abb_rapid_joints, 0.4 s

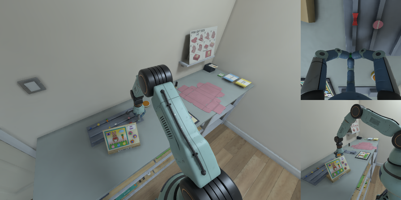R joints 8 50 86 1 38 22, 557 -80 43, 0 0 -100, 86 -51 0, 7, tips 0 -13 133, 10 6 133, -9 5 133. Torso joints 312. Base. Camera 38 164 769, 60 -41 -68, -56 -83 0
MoveAbsJ [8.0,50.3,86.3,0.9,38.4,21.9], vmax, fine, tool0;
g_MoveTo 7.0;
Set_thumb [0.0,-12.8,132.9];
Set_index [9.6,5.6,132.7];
Set_middle [-9.3,5.1,133.3];
Set_torso [311.6];
Set_base [0.0,0.0,0.0];

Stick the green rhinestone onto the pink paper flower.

MoveAbsJ [19.1,47.3,93.3,2.6,34.7,9.5], vmax, fine, tool0;
g_MoveTo 0.0;
Set_thumb [0.0,-6.7,128.7];
Set_index [1.7,1.0,127.0];
Set_middle [-0.4,0.1,127.0];
Set_base [0.0,-0.1,0.0];
